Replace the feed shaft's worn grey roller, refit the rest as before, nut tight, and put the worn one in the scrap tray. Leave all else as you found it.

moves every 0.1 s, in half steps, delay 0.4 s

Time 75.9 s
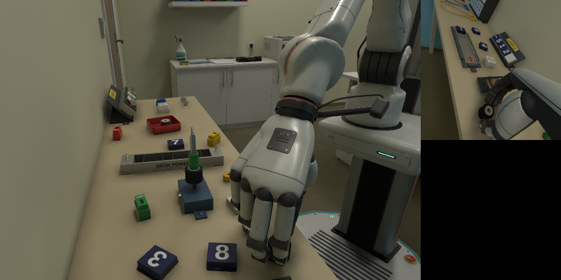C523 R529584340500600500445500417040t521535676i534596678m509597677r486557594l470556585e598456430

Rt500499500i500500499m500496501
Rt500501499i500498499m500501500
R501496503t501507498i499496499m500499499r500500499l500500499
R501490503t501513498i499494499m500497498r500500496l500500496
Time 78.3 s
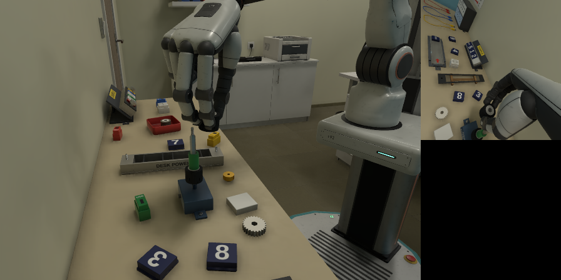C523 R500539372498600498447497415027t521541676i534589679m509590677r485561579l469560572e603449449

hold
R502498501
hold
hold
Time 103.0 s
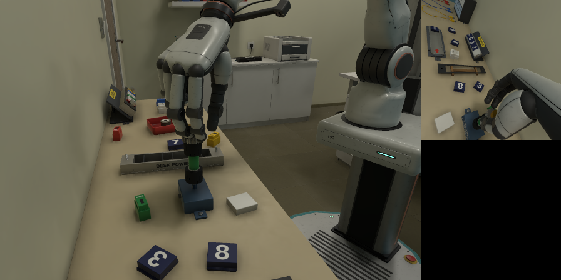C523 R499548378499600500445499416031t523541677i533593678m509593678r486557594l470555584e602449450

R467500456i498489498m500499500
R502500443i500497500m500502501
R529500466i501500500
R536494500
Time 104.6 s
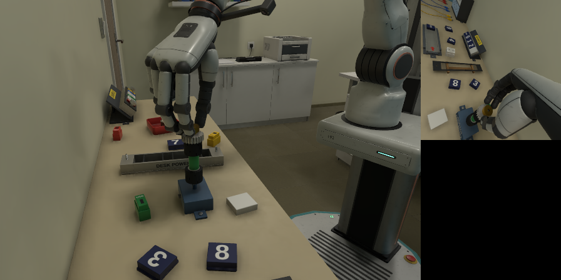C523 R493547380500600500445500416026t521543677i534591678m509590678r486557594l470555584e597451449

Rt501515496i499495498m500494497r500500498l500501498
Rt503528491i498489496m499489494r500500496l501500496
R501498503500504500500t504535487i498484494m499484492r500500496l501501496
R502498501500518500500m499484492r500500496l501501496
R502496501500534500500t504532488r500500496l501501496
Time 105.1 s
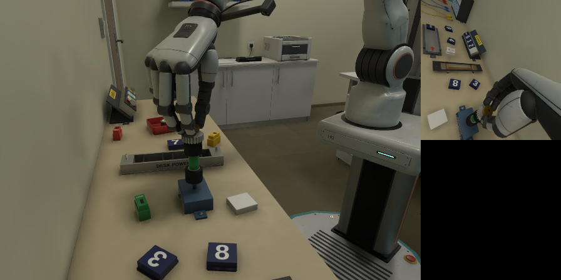C523 R492548380500600500446500416020t521544677i534586678m509585679r486557594l470555584e597451449

R502496501500542500500t505532488r500500496
R502498501500544500500t506532488r500501496l500501497
R502496501501542503500t507532488r500501496l500501497
R502496501501542503500
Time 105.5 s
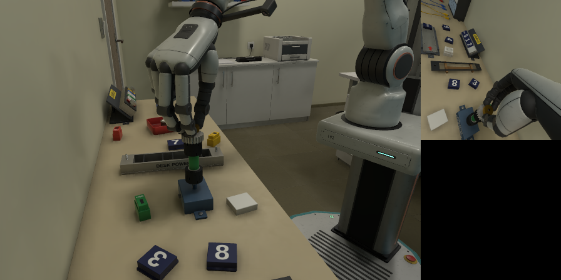C523 R493548380500600500441500419016t520548676i534585677m509584677r486557589l470556580e598451449

R500496500500542500500t509532488m499482492r499501497l500501497
R500496500500540500500
R501496498502540501500t511532488r499502498l500501498
R501496498502546501500
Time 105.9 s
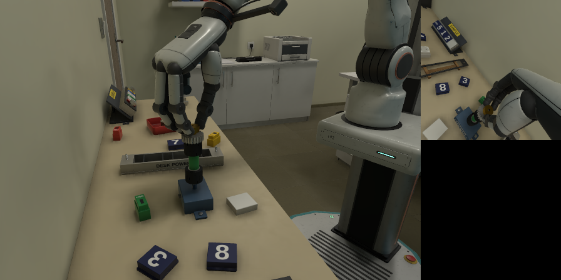C523 R493548380500600500419500442016t517548676i534584677m509585678r486557584l470558575e603449449

R501496498502552501500t513533488m499485493r500502499
R500496500502554501500
R500496500501548503500
R497496501501528503500t514532487m499483492r499501499
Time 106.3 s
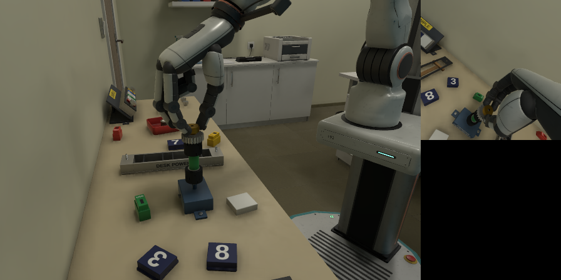C523 R493548380500600499405500469014t515548676i534583677m509583677r486559581l469559572e605449448

hold
hold
R499494502t513528490i497490496m499485493
R499494502501502498500t505512497i499496499m500494498
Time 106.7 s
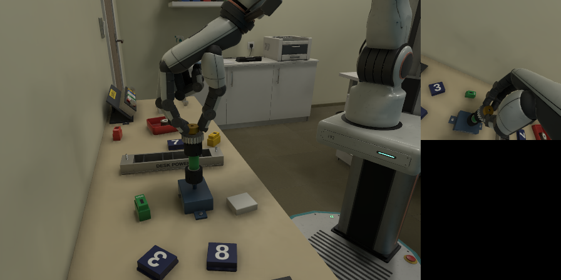C523 R493548379500600499400500506013t516549676i534582676m509585678r486560580l469559572e604450443

Rt500499500i500501500m501500500
R499494504t500499500i500501500m500501500
Rt500499500i500502500m500501500
R501492503t500499500i500502500m500502500
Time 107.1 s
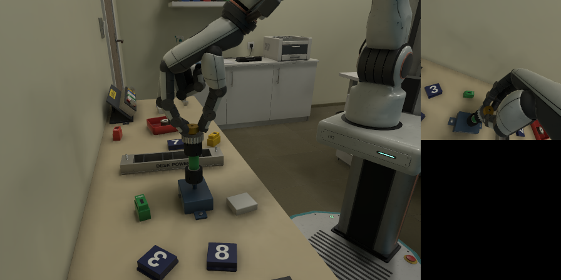C523 R493548379499600500400499508014t517548676i534582676m508585678r485561580l469559572e604450443

R501476503t501497500i500504500m500505500r500500501l500500501
R503454503499498502500t503490500i500512501m500510500r500499502l500499502
R511434506494492511500t504486500i500517501m500514500r501497509l500497507
R517422511491484520500t503484500i499519501m500516500r501498506l501496507
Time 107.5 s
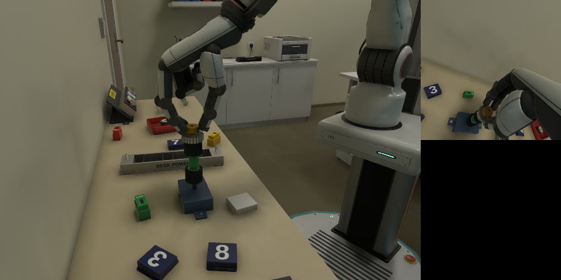C523 R493547379500600500400500509020t516545676i535585677m509586678r485561580l469559572e603450442

R527424518489480524500t502484500i499518500m500517500l501498507
R536432524489480526500t501485500i499514500m500515500r500500503l501500505
R545444529489480526500i500508500l501501504
R548452530490480522500r499500503l501500503
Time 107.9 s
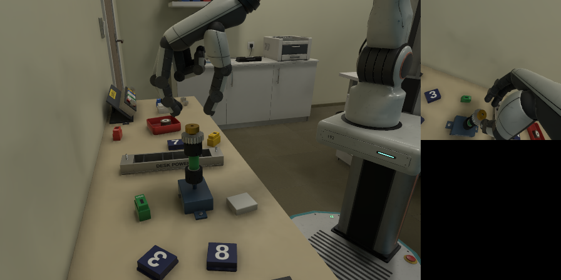C523 R493537380494600497400495505046t519533676i534600678m509600678r486558586l469557577e607449446

R543460528492486516500t501499500r499500503
R532470522494492511500r500500503
R516486510497496503500
Rr500499502
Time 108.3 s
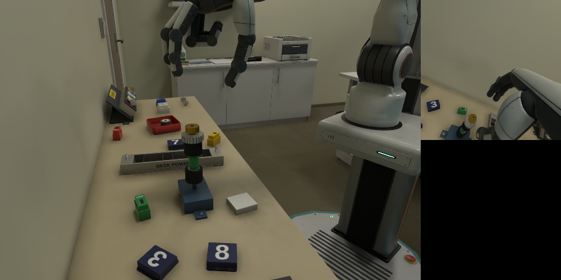C523 R501523384476596487404475491079t521516676i534617678m509617678r486558590l470556583e625445459

hold
hold
R501500503500500500500
hold
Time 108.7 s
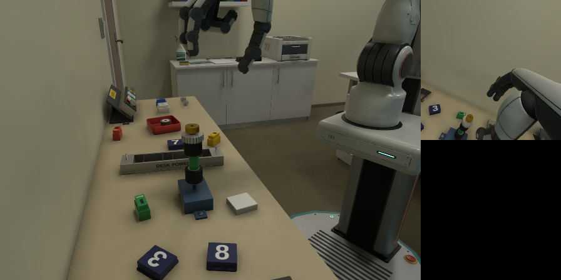C523 R506517388470594482406468486080t521516676i534617678m509617678r486558593l470555585e636445468

hold
R500498500
hold
hold
